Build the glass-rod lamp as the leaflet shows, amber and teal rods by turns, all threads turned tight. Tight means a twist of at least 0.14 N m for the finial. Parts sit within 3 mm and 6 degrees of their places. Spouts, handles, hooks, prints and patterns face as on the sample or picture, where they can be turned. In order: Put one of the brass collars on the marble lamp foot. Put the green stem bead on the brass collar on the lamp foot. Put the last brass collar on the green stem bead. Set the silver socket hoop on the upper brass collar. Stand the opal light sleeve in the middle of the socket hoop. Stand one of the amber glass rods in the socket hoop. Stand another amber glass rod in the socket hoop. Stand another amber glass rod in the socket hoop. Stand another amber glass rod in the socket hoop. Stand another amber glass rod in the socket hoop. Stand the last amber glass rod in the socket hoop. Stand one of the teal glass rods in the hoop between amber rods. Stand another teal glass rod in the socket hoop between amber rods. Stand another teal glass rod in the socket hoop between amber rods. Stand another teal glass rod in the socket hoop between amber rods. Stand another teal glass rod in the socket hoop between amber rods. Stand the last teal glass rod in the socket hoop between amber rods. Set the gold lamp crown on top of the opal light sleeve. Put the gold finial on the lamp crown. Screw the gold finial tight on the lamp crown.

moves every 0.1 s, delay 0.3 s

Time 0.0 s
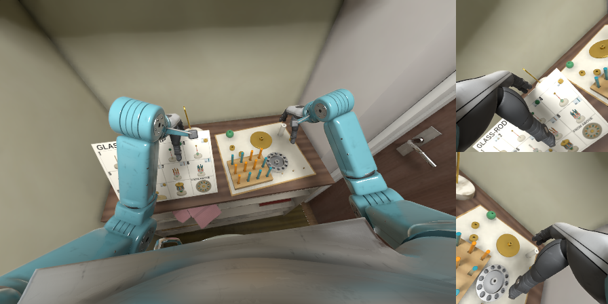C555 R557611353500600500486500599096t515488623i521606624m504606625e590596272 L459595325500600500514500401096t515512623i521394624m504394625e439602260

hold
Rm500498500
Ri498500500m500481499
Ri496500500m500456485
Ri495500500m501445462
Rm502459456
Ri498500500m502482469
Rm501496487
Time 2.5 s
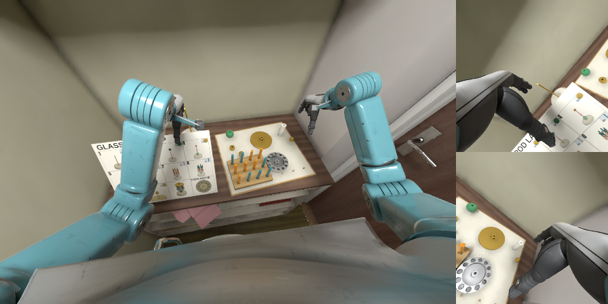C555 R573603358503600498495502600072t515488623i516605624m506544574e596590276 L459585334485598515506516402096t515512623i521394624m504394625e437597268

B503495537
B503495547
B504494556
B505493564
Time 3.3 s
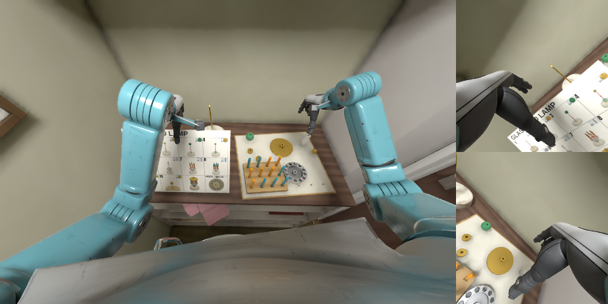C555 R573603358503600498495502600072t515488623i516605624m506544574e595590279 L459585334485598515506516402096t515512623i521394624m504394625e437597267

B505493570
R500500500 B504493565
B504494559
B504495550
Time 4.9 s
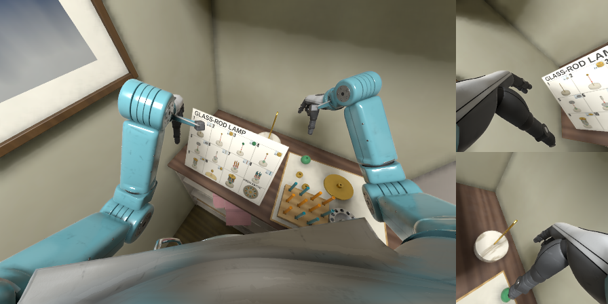C555 R573603358503600498495502600072t515488623i516605624m506544574e596590275 L459585335485598515506516402096t515512623i521394624m504394625e437597268

R526541481499495515500i500488500 L517512543500514496500e473479520
R526544480499494516500t500510500i500490500 L524510545500514496500e480473524
R524547480499495516500t500512500i500488500 L529507545499513495500e488468527
R521549482498496514500t500512500i500489500 L531504544499512495500e497466528
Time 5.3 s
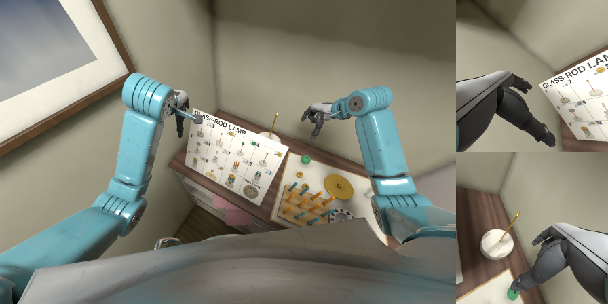C555 R580613352488599497490502599051t515501625i516591626m506544574e600594262 L462588347491598516493516401096t515512623i521394624m504394625e429591274

R518550482498496511500t500500499i499500500 L532501543499512496500e511467526
R516549482499497508500t500510499i500490499m500500499 L533498543500513496500
R514548483499498506500t500499500i500497500m500500501 L532492541499515495500e526461523
R512547484499498505500t500504500i500497500m500500501 L528488538499515495500e524452523
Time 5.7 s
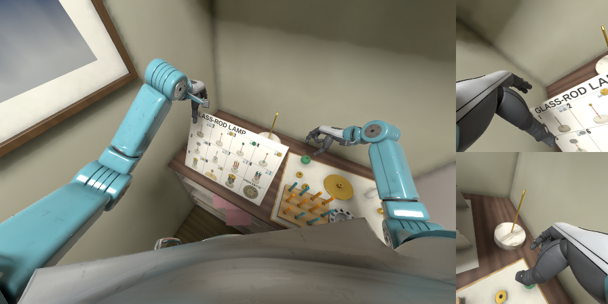C555 R589633344467594493482500598032t515514625i516578626m506544574e600597253 L475591366499599515476515404096t515512623i521394624m504394625e429576286

R507538488499498503500t500501500 L520488531500511496500e521454518
R502528492 L513492523500507498500e520461511
R500515496500500500500 L506495512
L502497504
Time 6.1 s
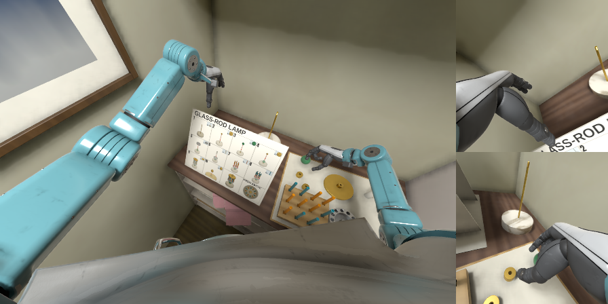C555 R594654336458590491479500598028t515516624i515575626m506543575e597599253 L488588383508599512457514411096t515512623i521394624m504394625e439558295

R500499500500500500500
hold
R500500500
R496505499
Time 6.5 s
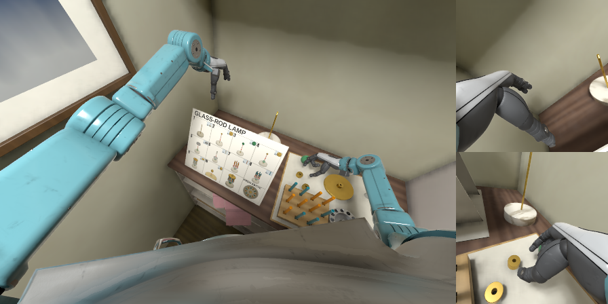C555 R594659335457590491478500598027t515518624i515575626m506543575e596599253 L490586387509599512454515413096t515512623i521394624m504394625e443552297

R491510498
R487515497
R485519497t500502500i500498500
R488518497i500497500m500500499
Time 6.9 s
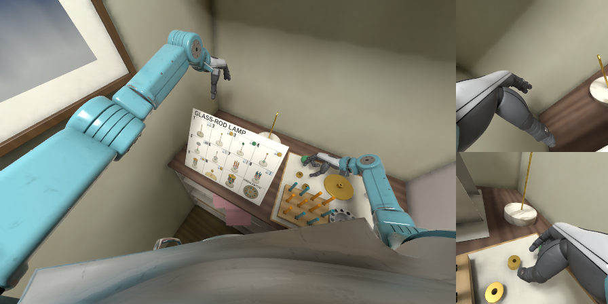C555 R593661335457590490478500598027t515518624i515575626m506543575e595600253 L490586387510599512454515413096t515512623i521394624m504394625e443552297

R493514498t500507500i500492499m500500497
R497508499500501500500t500503500i500496500m500500499
R499503500500502500500t500504500i500495500m500500501
R500501500500503500500t500504500i500496500
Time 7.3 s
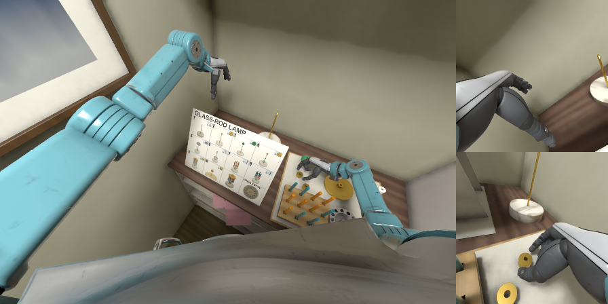C555 R588668333457590490478500598024t515519624i515573626m506543574e592602253 L490586387510599512454515413096t515512623i521394624m504394625e443552297

R500501500500504500500i500495500
R499501500500504500500t500505500i500495500
R499501499500503500500t500506500i499500500
R499501499500502500500t500506500
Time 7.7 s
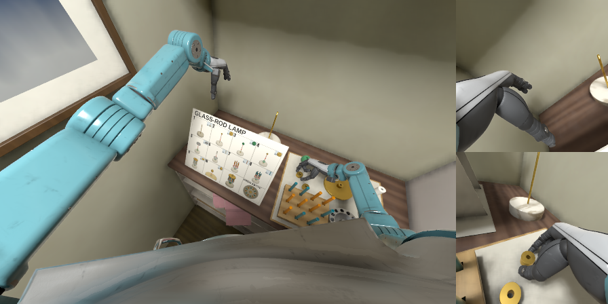C555 R588669333457590492481500598018t515522625i515567625m506543574e591603252 L490586387510599512454515413096t515512623i521394624m504394625e443552297

Rt500506500i500502500
Rt500503499i500498499
Rt500507498i501493498m500500499
R499501501t501512497i502488497m500500497
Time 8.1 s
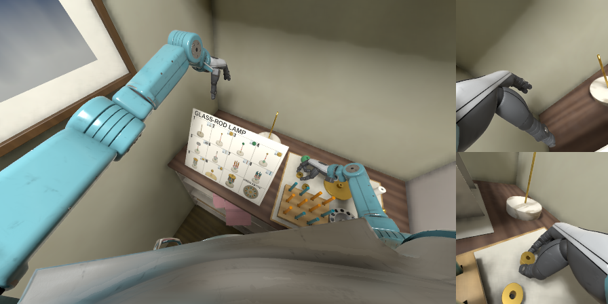C555 R587669333457590493485501599015t515525625i515566626m506543574e591603250 L490586387510599512454515413096t515512623i521394624m504394625e443552297

R499494501t501516496i502487497
R499485502m500500497
R496472506t501510498i501492498m500500497
R491462512t500506499i500494499m500500497
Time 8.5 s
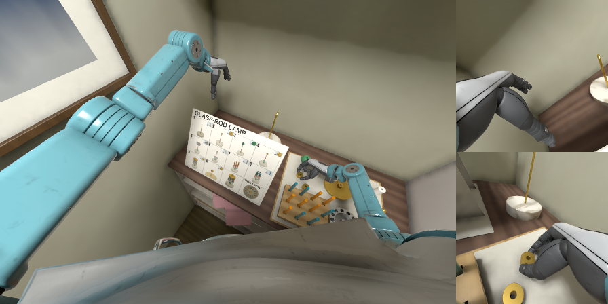C555 R587669333457590493485501599013t515526625i516564625m506544572e591603250 L490586387510599512454515413096t515512623i521394624m504394625e443552297

R487458518t501507498i501493498m500500497
R485456523t501509498i501491498m500500497
R483457525500501500500t501510497i501490497m500500497e499497517
R482457525t501512497i501489497m500500497
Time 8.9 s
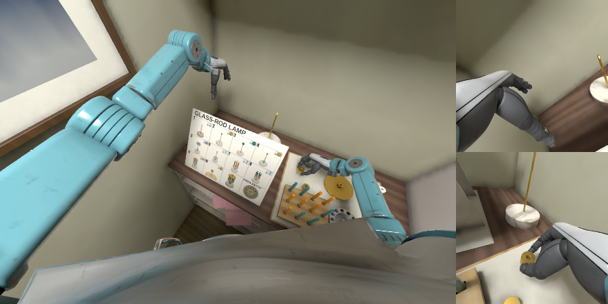C555 R585656337457590493485500599013t515527624i515565626m506544569e593602249 L490586387510599512454515413096t515512623i521394624m504394625e443552297

R482458526500501501500t501513497i502488496m500500497
R482459527500502501500i502487496
R481460527500502500500m500501498
R481460528501503500500
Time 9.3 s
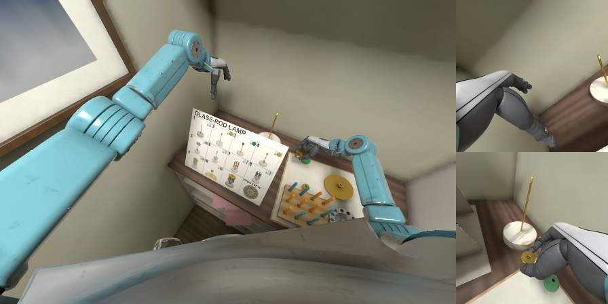C555 R577637348457590494486500599012t515527624i515564625m507544565e593600258 L490586387510599512454515413096t515512623i521394624m504394625e443552297

R481461529501503500500t501514497
R480463530500503500500
R478467533500503500500
R477472535500504501500
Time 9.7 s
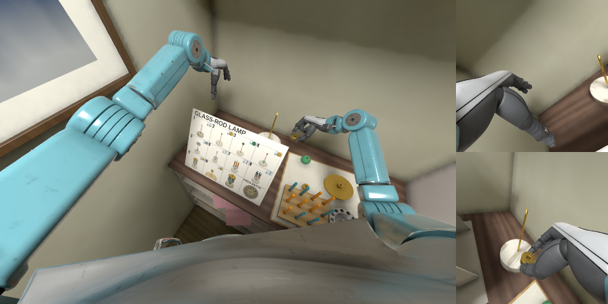C555 R569620360457590496490500600013t515527624i515564625m507545563e591596271 L490586387509599512454515413096t515512623i521394624m504394625e443552297

R477481534
R480489530501502500500
R486498520
R493504510
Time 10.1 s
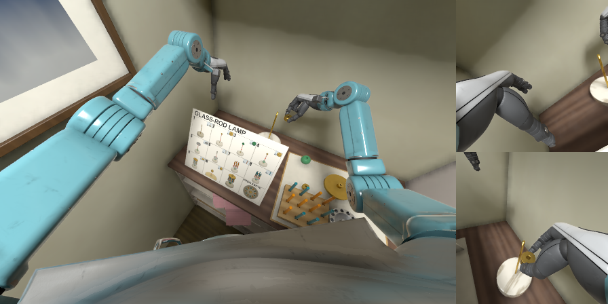C555 R559607374456590497495501600013t515527625i515564625m507545563e585589286 L490586387509599512454515413096t515512623i521394624m504394625e443552297

R498504503
R500501501
R500500500500501500500
hold
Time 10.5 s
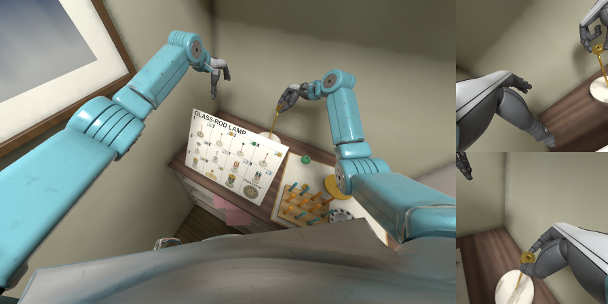C555 R554606382456590498496500600013t515527625i515564625m507545563e581587290 L490586387510599512454515413096t515512623i521394624m504394625e443552297

hold
hold
R500502500500500501500
R499505500500500502500
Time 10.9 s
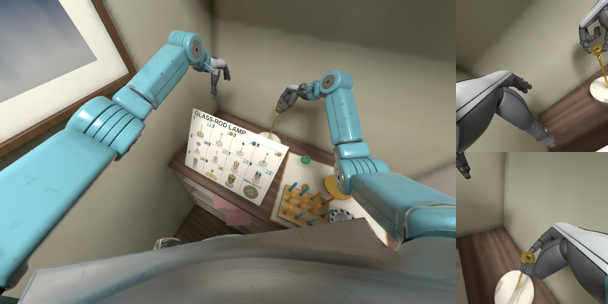C555 R554606382456590499497500600013t515527625i515564625m507545563e581587290 L490586387510599512454515413096t515512623i521394624m504394625e443552297

R499506500
R500506500500500501500
R500506500
R500506499
R500505499
